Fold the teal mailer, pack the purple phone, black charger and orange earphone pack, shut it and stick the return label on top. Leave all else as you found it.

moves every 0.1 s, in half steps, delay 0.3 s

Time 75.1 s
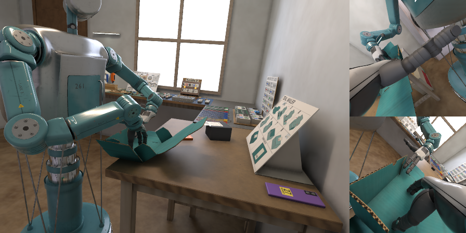C513 R467582442501600501527499596085t515497624i521596625m504597625e406550378 L464587493496598483522518596096t622499531i526356595m504344599e443530585

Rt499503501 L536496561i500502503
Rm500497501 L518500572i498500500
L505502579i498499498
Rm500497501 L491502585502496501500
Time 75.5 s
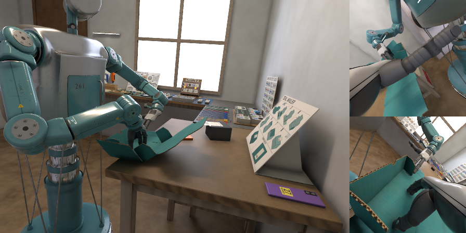C513 R467582442501600502527498596083t515498624i521596625m505597626e406550378 L473585502496598482523518596096t622499531i529358599m505344599e443526588

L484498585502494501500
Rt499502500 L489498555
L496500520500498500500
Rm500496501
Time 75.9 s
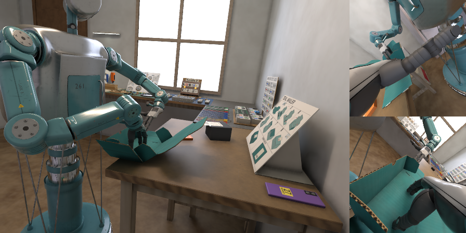C513 R467582443501600501527498596083t515498624i521596625m504596626e406550378 L472585520496598483520518596096t622499531i527357597m505344599e436514597

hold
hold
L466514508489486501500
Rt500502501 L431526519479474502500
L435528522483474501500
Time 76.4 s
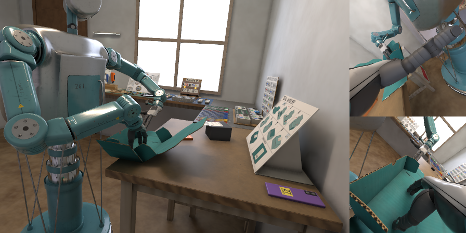C513 R467582443501600501527498596083t515498624i521596625m504596626e406550378 L471585522497598483520518596096t622499531i527357597m505344599e435512598

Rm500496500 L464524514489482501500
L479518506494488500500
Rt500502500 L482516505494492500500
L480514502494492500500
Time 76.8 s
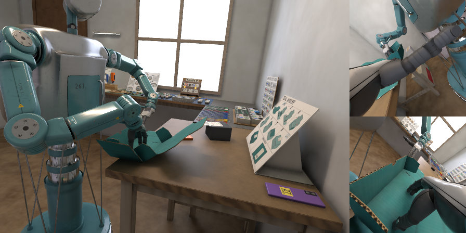C513 R467582443501600501527498596083t515498625i521596625m504596626e406550378 L460589525499596472505528596096t622499531i527357597m505344599e431502601

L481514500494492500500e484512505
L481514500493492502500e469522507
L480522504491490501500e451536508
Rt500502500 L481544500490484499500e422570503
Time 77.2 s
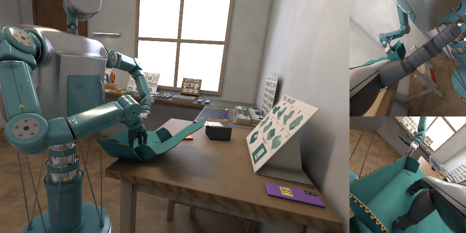C513 R467582443501600501527499596083t515498625i521596625m504596625e407550378 L456593526501594467498533594096t622499531i527357597m505344599e430503602

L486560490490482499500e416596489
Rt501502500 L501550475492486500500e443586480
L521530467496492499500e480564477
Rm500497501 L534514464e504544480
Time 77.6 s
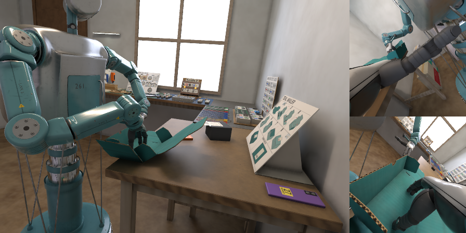C513 R467582443501600501527499596084t515498624i521596625m504596625e407550378 L452599525505592461489539591096t622499531i527357597m505344599e415517602

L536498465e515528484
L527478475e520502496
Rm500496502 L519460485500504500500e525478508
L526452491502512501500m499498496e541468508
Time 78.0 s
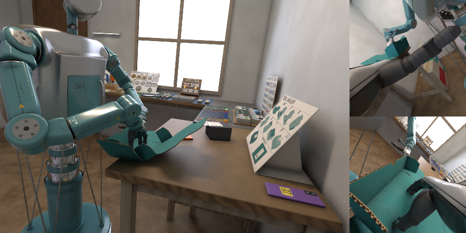C513 R467582443501600501527499596084t515498624i521596625m504596625e407550378 L457605518507591459485542589096t622499531i527357597m505344599e414527597

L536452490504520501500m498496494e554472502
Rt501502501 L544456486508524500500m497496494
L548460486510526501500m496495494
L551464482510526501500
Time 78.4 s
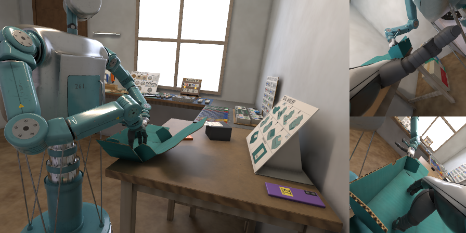C513 R467582443501600501527498596083t515498624i521596625m504596626e406550378 L462597515504591460490541591096t622499531i527357597m505346602e422522599

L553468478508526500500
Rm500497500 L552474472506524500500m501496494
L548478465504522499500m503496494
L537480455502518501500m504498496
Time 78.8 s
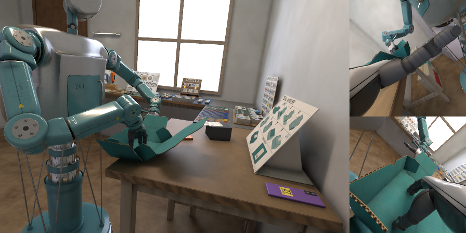C513 R467582443501600501527498596083t515498625i521596625m504596626e406550378 L472589513497594467508534594096t622499531i527357597m502345600e433524594

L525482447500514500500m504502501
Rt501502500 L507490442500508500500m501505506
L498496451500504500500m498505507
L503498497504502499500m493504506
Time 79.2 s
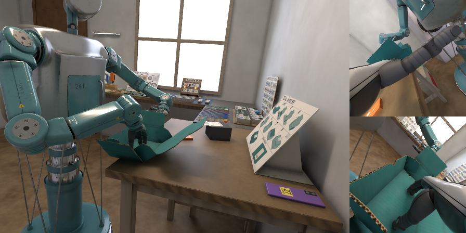C513 R467582443501600501527499596083t515498625i521596625m504596625e407550378 L481584505492595470522531592096t622499531i527357597m507344597e442531585

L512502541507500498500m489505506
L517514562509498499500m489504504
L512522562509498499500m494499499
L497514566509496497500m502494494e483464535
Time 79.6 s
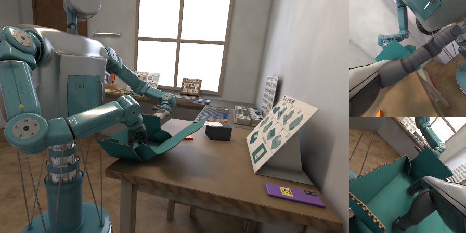C513 R467582443501600501527499596083t515498624i521596625m504596625e407550378 L481583500492596472526530592096t622499531i527357597m504349605e444532583

L478502573511494497500m507495495
L459490573511492497500m507497496
Rm500497501 L445486565509492499500
L426490538506494500500m502500500
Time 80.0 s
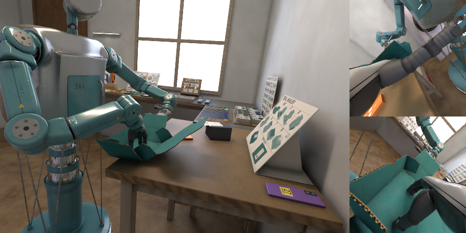C513 R467582443501600501527499596083t515498624i521596625m504596625e407550378 L482586515494597478524523594096t622499531i527357597m498348603e440524591

L412494513
L406496498
L415498497
L450500499
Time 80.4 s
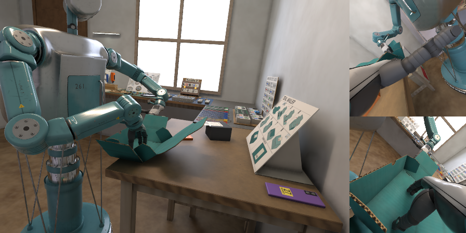C513 R467582443501600501527499596083t515498624i521596625m504596625e407550378 L469584526497599483519517597096t622499531i527357597m504346601e433506600

L484500499
Rt501501500
hold
hold
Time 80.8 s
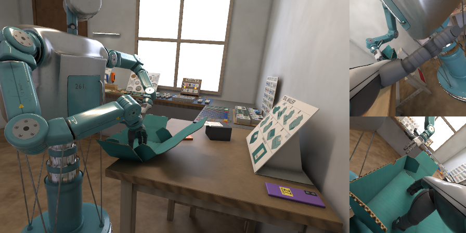C513 R467582443501600501527499596083t515498624i521596625m504596625e407550378 L455583526497599483519517597096t622499531i527357597m504346602e432496601

L494500473
L484502430
L478500401
Rm499497502 L478500395
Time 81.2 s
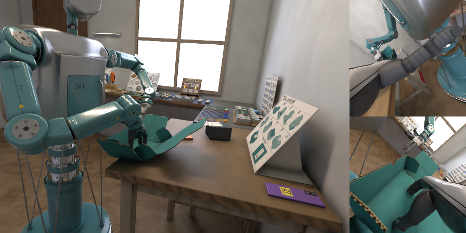C513 R467582443501600501527499596084t515498624i521596625m504596625e407550378 L454583525496599483520517597096t622499531i527357597m504346602e432498601

L492498410
L515498438e517568465
L532500464
Rt501501501 L540502479
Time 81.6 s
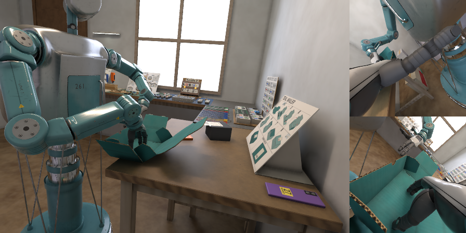C513 R467582443501600501526498596083t515498624i521596625m504596626e406550378 L450583503496598483520517596096t622499531i527357597m504347602e432520596

Rm500497501 L528502490m500499498
L504500499m499498496
Rm500497500 L484500512m498497495
L474500523m499499499
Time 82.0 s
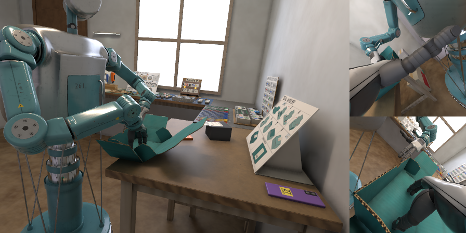C513 R467582443501600502526498596083t515498624i521596625m504596626e406550378 L456583498496598483520517596096t622499531i527357597m505346602e436527591

L480496546m500501502
L494490574m501502503
L505484594m501502503
Rt501501500 L512482598
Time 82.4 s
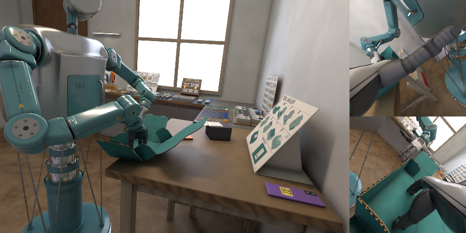C513 R467582443501600501526499596083t515498625i521596625m504596625e407550378 L452583503496598483520517597096t622499531i527357597m504345599e433520596

R497512495 L524478593
R497510495m500498501 L537470585498502501500
R497502495 L552458556491502501500
R497494495t501501499 L570448517487502502500
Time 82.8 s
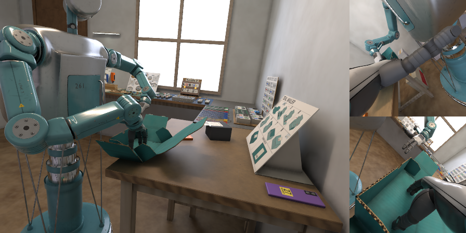C513 R467582443501600501526499596083t515498625i521596625m504596625e407550378 L454580521496598483519517597096t622499531i527357597m505346602e432494601

R499486498 L580442493487502502500
R500480500t499499500m500499500 L582442485488502505500
R500478500m500501499 L582442485486502504500
R500478500m500502499 L582444485487502502500
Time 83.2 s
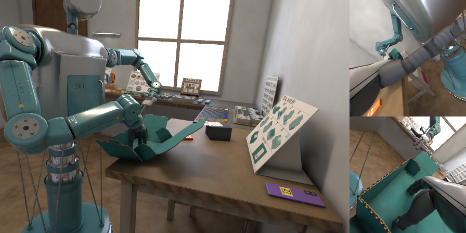C513 R466581442500600500527500596081t516499624i521596625m504594626e407549377 L469568529495597475521525595096t622499531i527357597m505347602e433491601

R500484500 L560458487491502501500
L528482492
hold
hold
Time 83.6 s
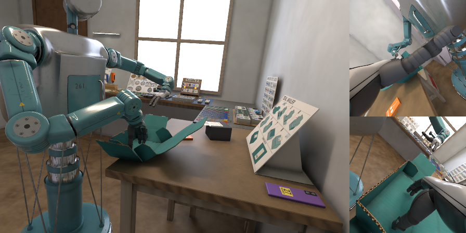C513 R466577442500600500527500596083t515498625i521596625m504596625e408548377 L484557526492594467522534592096t622499531i527357597m505347602e437509598

hold
L500500500
Lt500500499
Lt500502505i499502502
